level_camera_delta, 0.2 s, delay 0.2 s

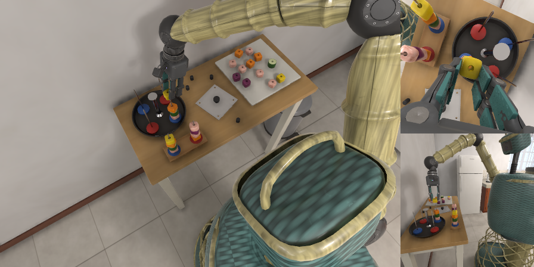R -140 712 528, -18 98 -13, -57 1 82, 30. Base. Camera 905, -5 90 44, 100 6 0

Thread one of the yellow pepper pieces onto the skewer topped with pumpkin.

R502533501500500500498 B500500500
